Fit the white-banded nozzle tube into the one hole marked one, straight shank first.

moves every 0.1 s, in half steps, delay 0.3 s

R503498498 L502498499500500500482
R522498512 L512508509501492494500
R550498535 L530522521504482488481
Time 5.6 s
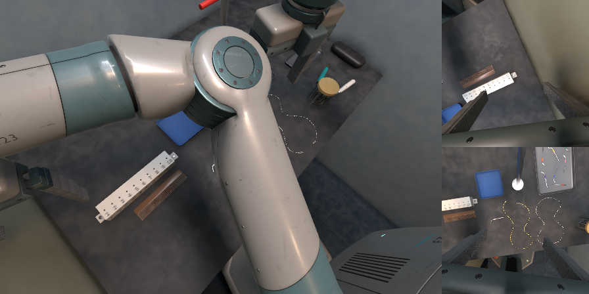C566 R533586324500600500588500548128e614531346 L431603261500600500412500452128e507549296

R582498560 L553542540507468477500e509508506
R605498578 L573558556510454468483e516482499
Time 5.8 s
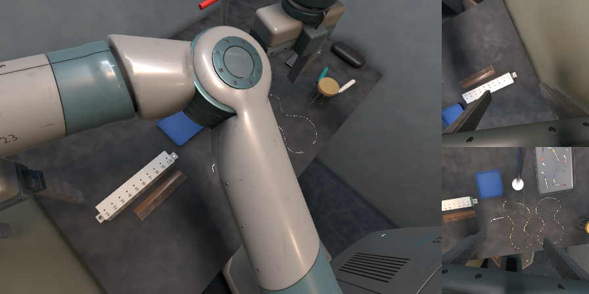C566 R533586324500600500588500548128e614531346 L431603261500600500412500452110e507549296

R619498589 L590568569511442460500e517456489
R624498590 L599576572512436455482e515450486
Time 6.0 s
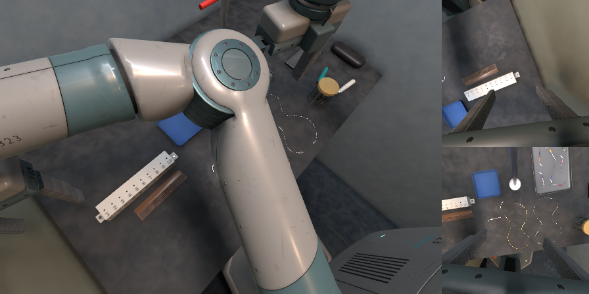C566 R538586327500600500588500548128e617532347 L433606263505600501416505446092e507550296

R618498584 L608576572510434451500e507450481
R607500577 L611574568506434449483e494452475
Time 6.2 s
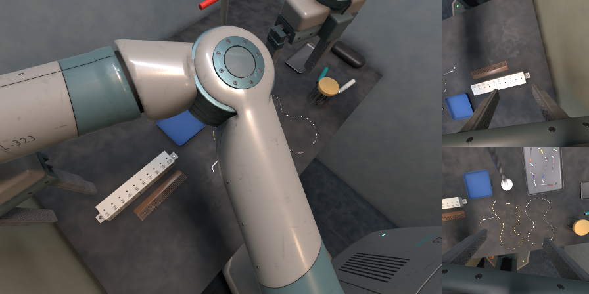C566 R549586337500600500588500548128e632534353 L442613270517598507429517432075e509547296

R586500562 L615568563501434445500e491470482
R566498549 L617560555495436442482e488494491
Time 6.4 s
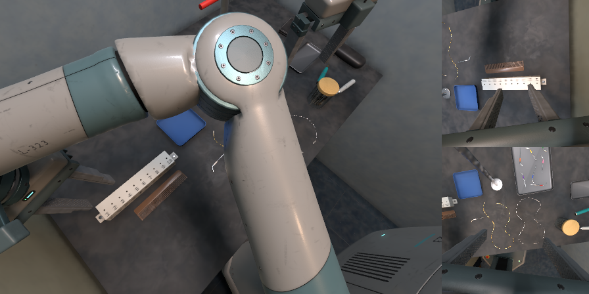C566 R558586343499600500588501548128e637535354 L448619275526596513442526423057e510545295

R541498528 L619554551491438440500e489512502
R521498515 L620546545486440440500e495518508
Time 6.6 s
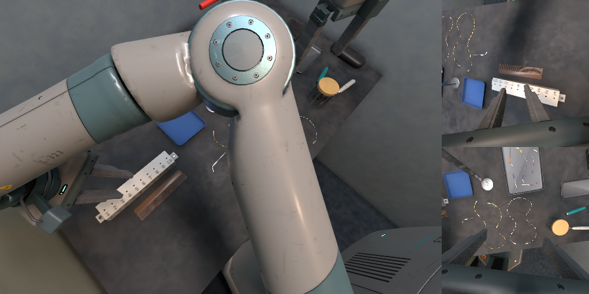C566 R568586351499600500588501548128e651538356 L461627282540589523469536412040e510539293

L622542544483440442500e497506502
L625536545481438443500e506508506
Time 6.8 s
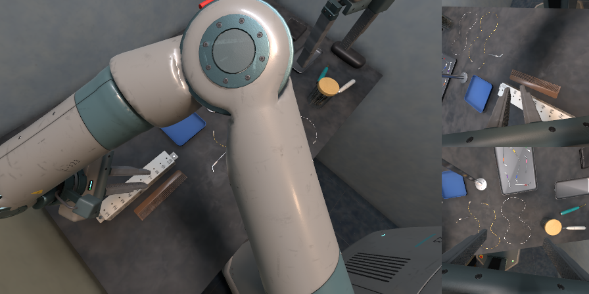C566 R573586354499600500588501548128e655540357 L471632287550582529493537407022e509539293

L626536551482436445500e518514514
L626538555484434451500
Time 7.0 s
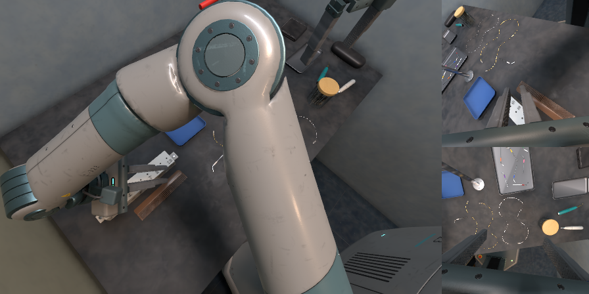C566 R574586355500600500588500548128e656540357 L481636291558574535516531406022e509540293

L614544558485434460500
L595550554487438468500
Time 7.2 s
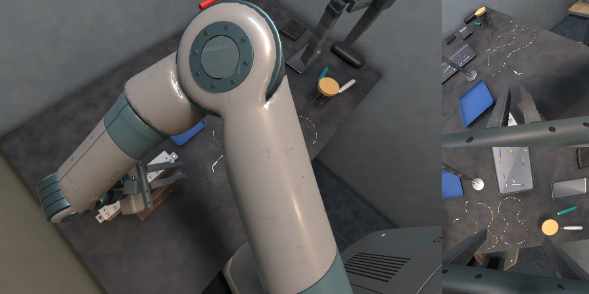C566 R574586355500600500588500548128e656540357 L490638295562568540533524409022e509540293

L568552540491452478500
L542550526494466487500
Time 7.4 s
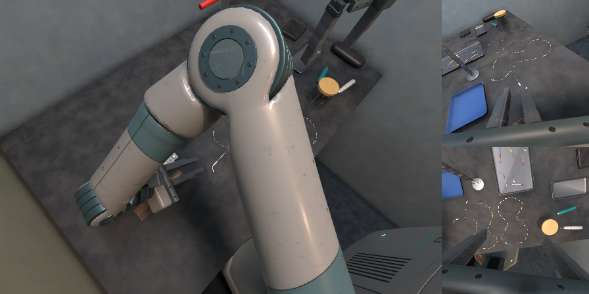C566 R574586355500600500588500548128e656540357 L501642300562561550553513417022e512542295

L519536512499480494500
hold
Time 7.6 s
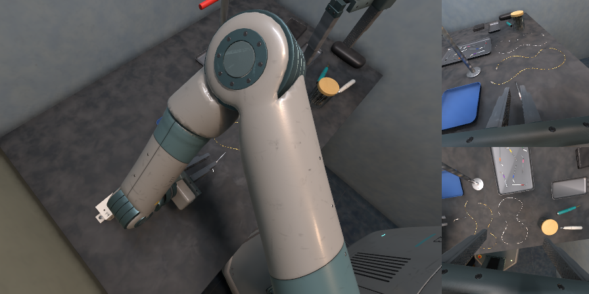C566 R574586355500600500588500548128e656540357 L509646305558558558569505427022e517545298

L502506499
hold
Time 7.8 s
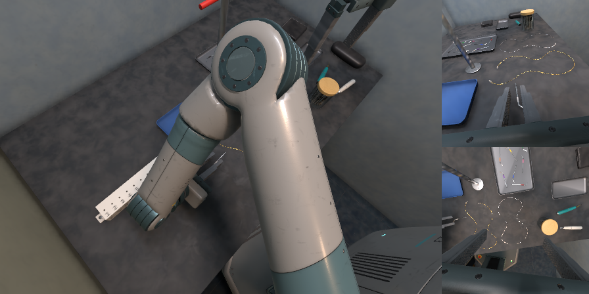C566 R574586355500600500588500548128e656540357 L512651307554556562575501434022e518548299

L499498498500500500500
L499498498
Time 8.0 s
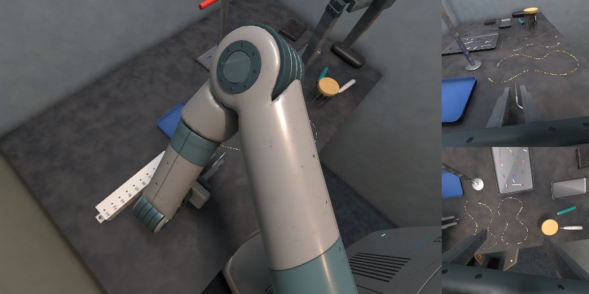C566 R574586355500600500588500548128e656540357 L513652307553556564577500436022e518550300

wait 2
R500496496
L501496497
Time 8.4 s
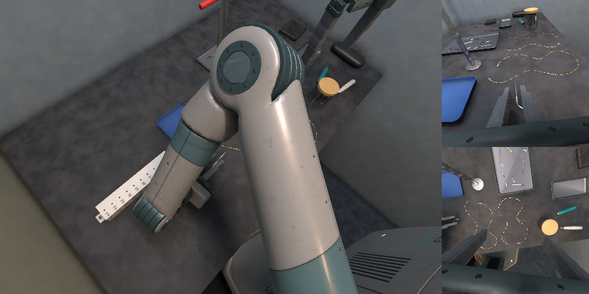C566 R574586355500600500588500548128e656540357 L513652307553556564577500436022e518550300

hold
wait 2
L499500498
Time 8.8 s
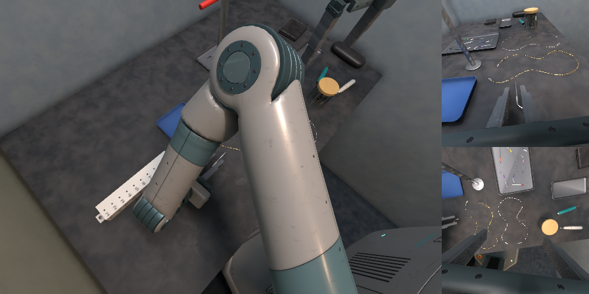C566 R574586355500600500588500548128e656539357 L513652307553556564577500436022e518550300

L501504497
L501508497
L501510497
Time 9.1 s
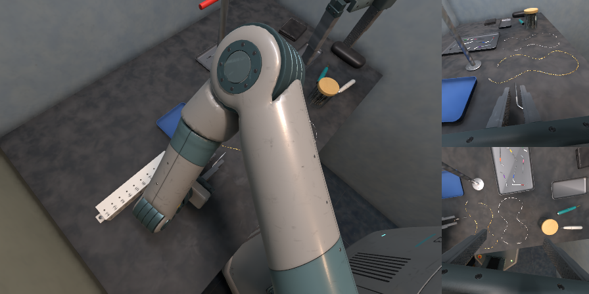C566 R574585355500600500588500548128e656539357 L513652307553556564577500436022e518550300

L500510496500502500500
L500512496
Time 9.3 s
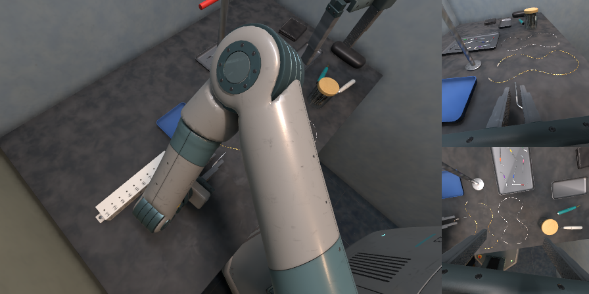C566 R574585355500600500588500548128e656539357 L513653307553556564577500436022e518550300

L501512497
L499510498
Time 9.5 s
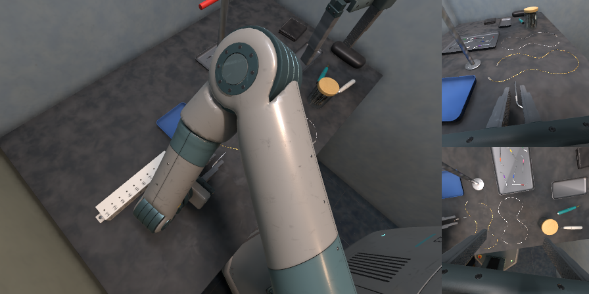C566 R574585355500600500588500548128e656539357 L513654307553556564577500436022e518551300

L499508498
L499506498
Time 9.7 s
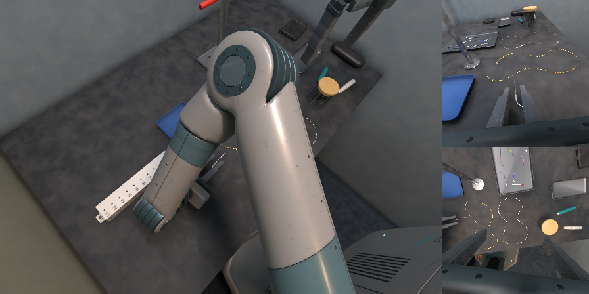C566 R574585355500600500588500548128e656539357 L513655307553556563576500435022e517552301

L501504497
L501498497
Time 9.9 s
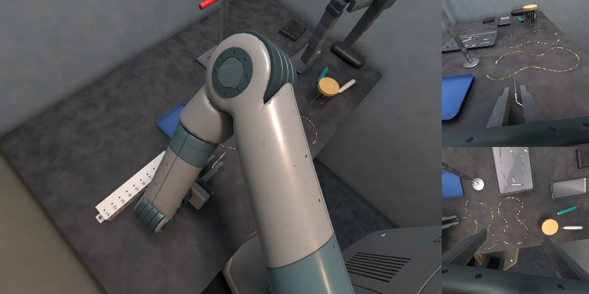C566 R574585355500600500588500548128e656539357 L513656307553556563576500435022e517553301

hold
hold
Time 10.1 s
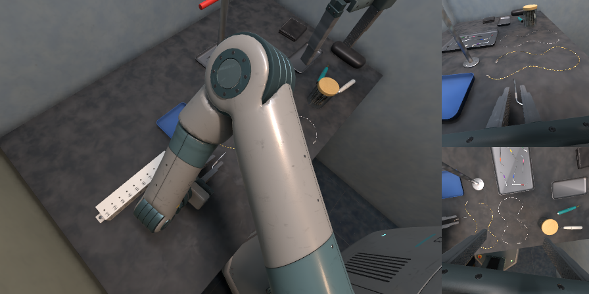C566 R574585355500600500588500548128e656539357 L512656307553556563576500435022e517553301

hold
hold
hold
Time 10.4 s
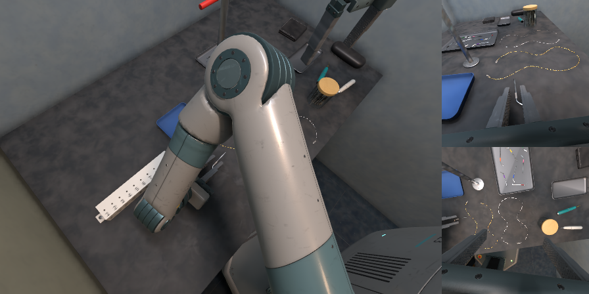C566 R574586355500600500588500548128e656539357 L512656307553556563576500435022e517553301

L499498498500500500478
hold
hold
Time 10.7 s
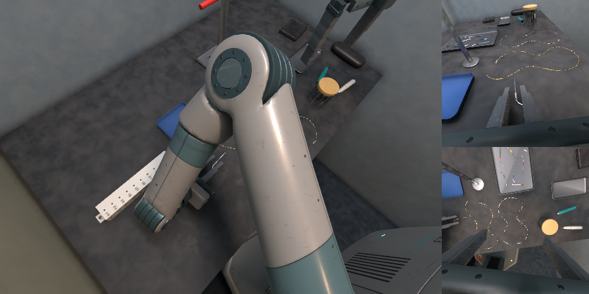C566 R574585355500600500588500548128e656539357 L513656307553556563576500435022e517553301

hold
L501498497
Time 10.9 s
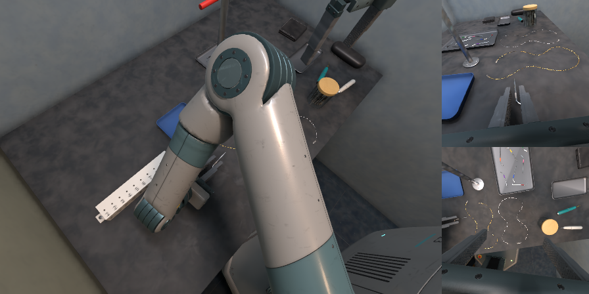C566 R574585355500600500588500548128e656539357 L512656307553556563576500435002e517553301

L501490497
L501478497
L502456499
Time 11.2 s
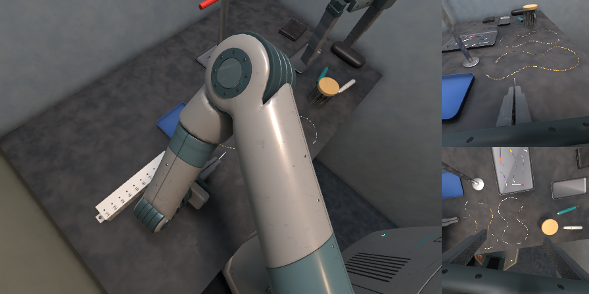C566 R574585355500600500588500548128e656539357 L512656307553556563576500435003e517553301

L502444499
L501456497
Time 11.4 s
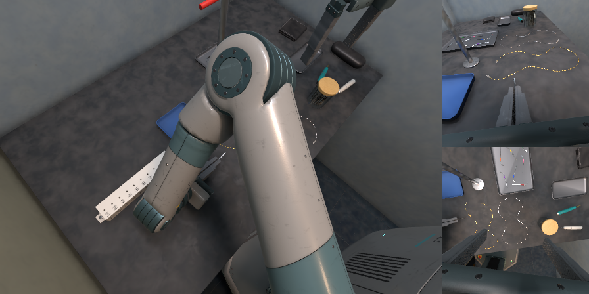C566 R574585355500600500588500548128e656539357 L512655307553556563576500436003e517553301

L501476497
hold
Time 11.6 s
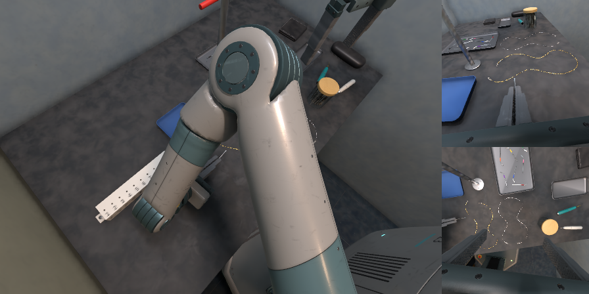C566 R574585355500600500588500548128e656539357 L513650307553556563577500436003e519548300

hold
hold
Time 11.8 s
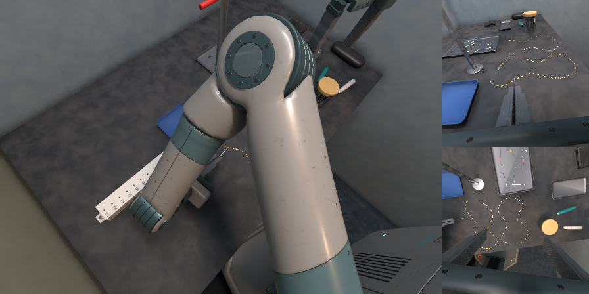C566 R574585355500600500588500548128e656539357 L513648307553556563576500436003e520546299

L499496498
L491482494498494497500
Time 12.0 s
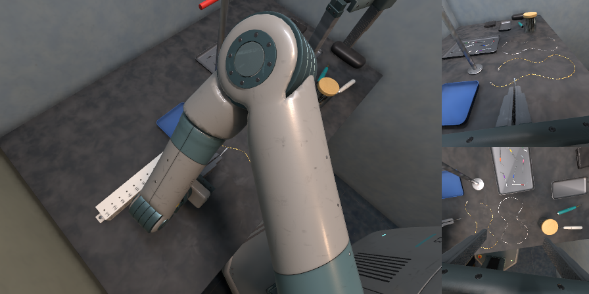C566 R574585355500600500588500548128e656539357 L513647307553556563576500435003e520546299

L478466488492484495500
L451452474486470492500
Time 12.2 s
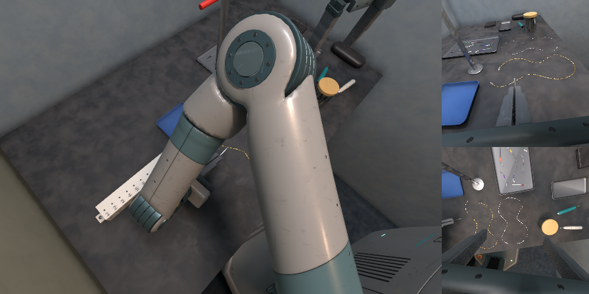C566 R574585355500600500588500548128e656539357 L513647307553556563576500435003e520545299

L422446462479458489500
L394448448469450489500
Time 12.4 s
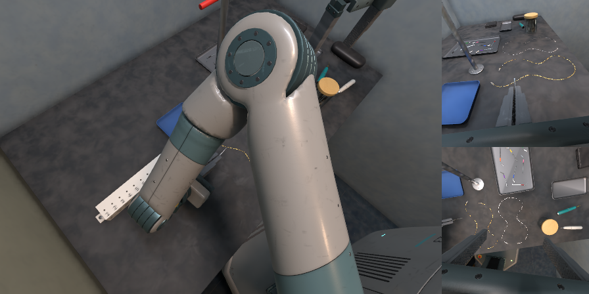C566 R574585355500600500588500548128e656539357 L512646307553556564578499437003e520545299

L378454440460448492500
L369462433450452498500
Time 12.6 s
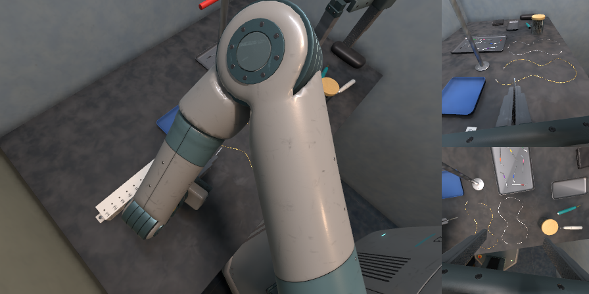C566 R574585355500600500588500548128e656539357 L505640304546559567585493448003e519538295

L366468428444456504500
L365474426437460509500
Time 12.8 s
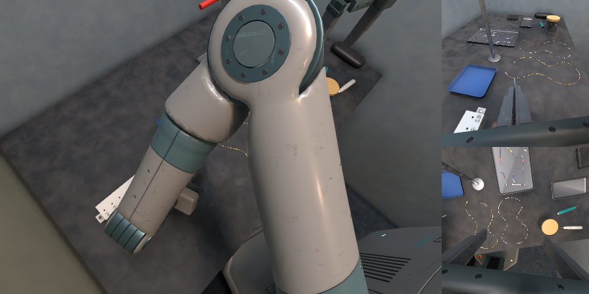C566 R574585355500600500588500548128e656539357 L495636299538565566592485463003e517533292

L366478425433464513500
L368482424431470515500
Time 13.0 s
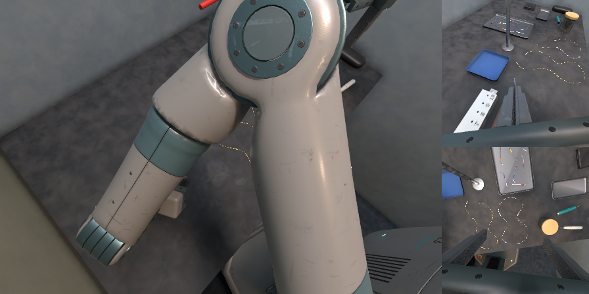C566 R574585355500600500588500548128e656539357 L484634293529575559596480478003e518530290

L370486423431472515500e506548529
L370494421430474513500e480564529
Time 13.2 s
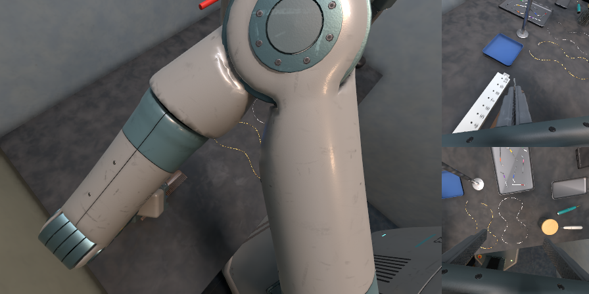C566 R574585355500600500588500548128e656539357 L472632286521586546598479493003e520530291

L372502419431472510500e461578529
L386514427440474506500e447586524
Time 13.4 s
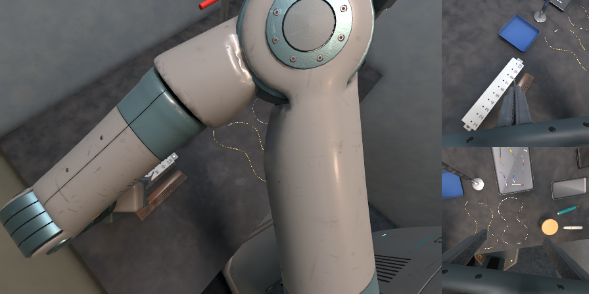C566 R574585355500600500588500548128e656539357 L461630280515594529598483505003e521533293

L407526438450476503500e441588518
L438534456467482500500e451572512
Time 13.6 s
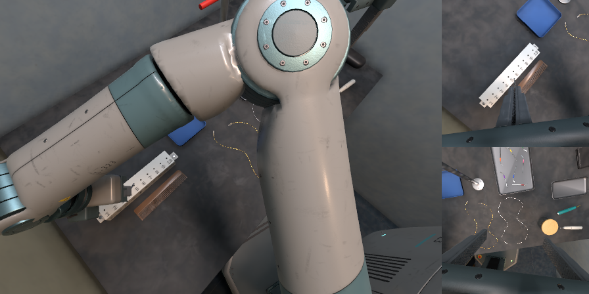C566 R574585355500600500588500548128e656539357 L452630275511598515598486514003e520535294

L464536473479488501500e465556508
L484524486491494501500
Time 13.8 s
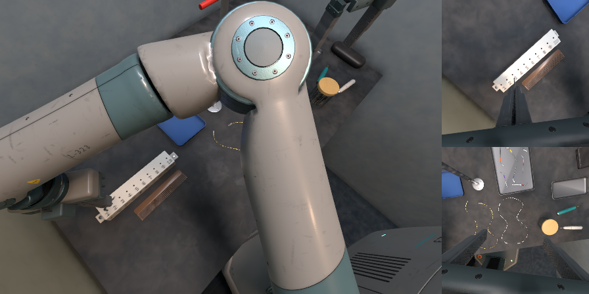C566 R573585355500600500588500548128e656539357 L443631269510600499597491524003e515542296

L496512493
hold
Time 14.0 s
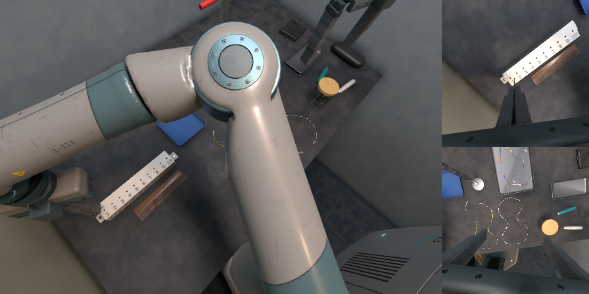C566 R573585355500600500588500548128e656539357 L437635265511599488595493531003e509551297

hold
hold
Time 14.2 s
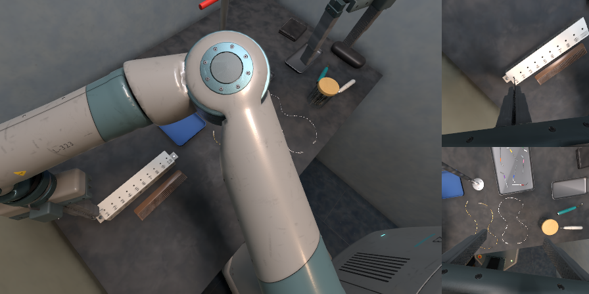C566 R573585355500600500588500548128e656539357 L436637264510599487595494532003e509552298

hold
hold
L500502500
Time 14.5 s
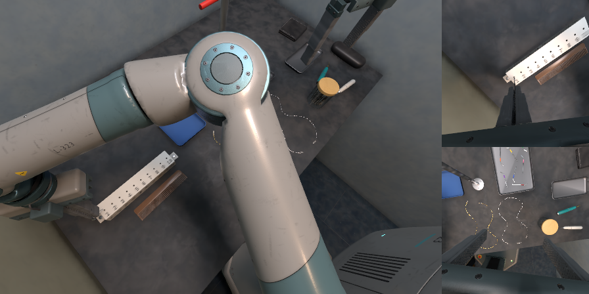C566 R573585355500600500588500548128e656539357 L436637264510599487595494532003e508552298

L501506502
L501510502
L500510500
L501506497500498500500
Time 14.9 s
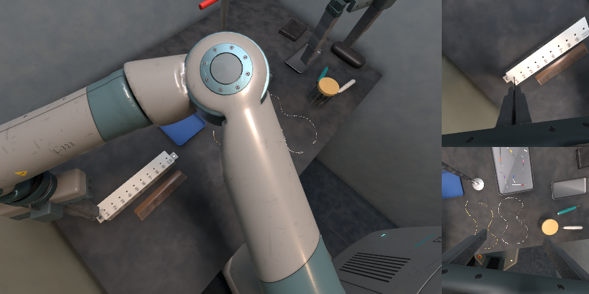C566 R573585355500600500588500548128e656539357 L436637264510599487595494532003e508552298

L501504497
L502502499497500499500
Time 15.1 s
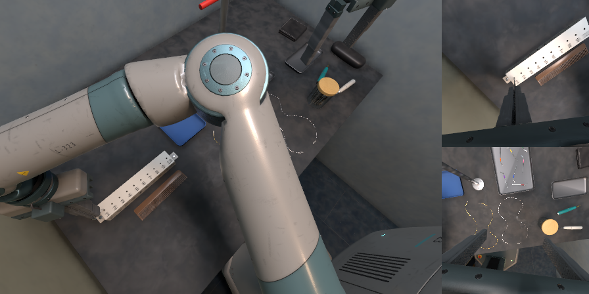C566 R573585355500600500588500548128e656539357 L436638265510599487595494532003e508553298

L502502499493500500500
L501500502487500498500
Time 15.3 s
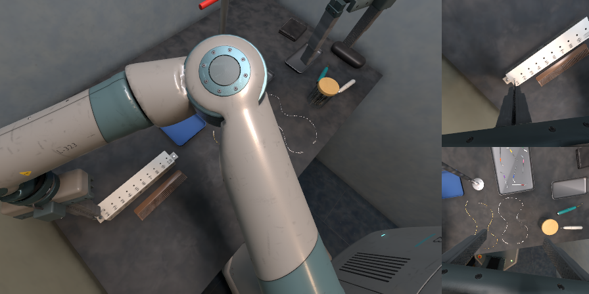C566 R573585355500600500588500548128e656539357 L436639265510599487595494532003e508554298

L500498504482500497500
L499498506481500496500
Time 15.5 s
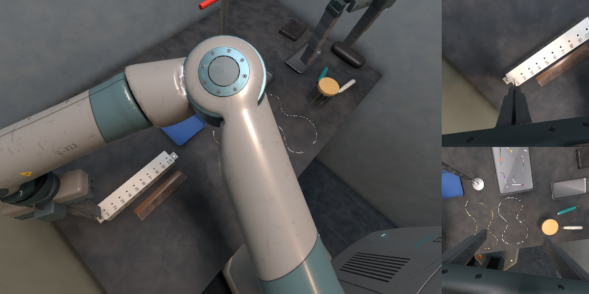C566 R573585355500600500588500548128e656539357 L436639265511598486594494532003e508555298

L497498507481500496500
L499500506481500496500
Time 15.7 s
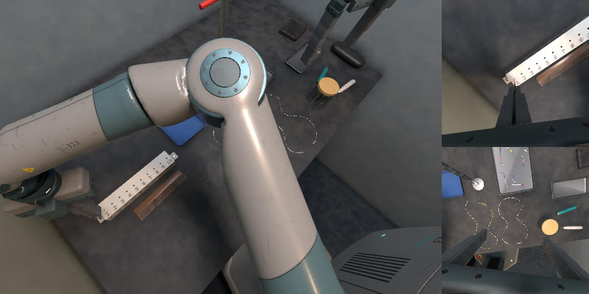C566 R573585355500600500588500548128e656539357 L436639265511598483594495533003e509556299

L499500506481500496500
L500500507481500496500
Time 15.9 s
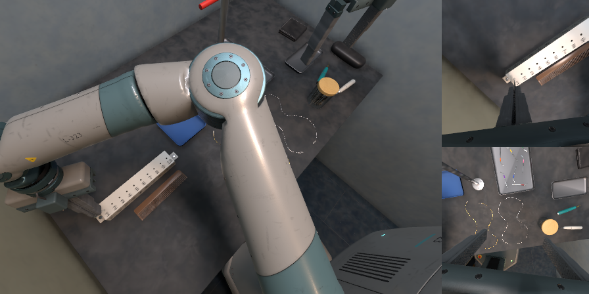C566 R574585355500600500588500548128e656539357 L436639265512597477594496533003e509558300

L500500507482500497500e493530504
L499502506482500497500
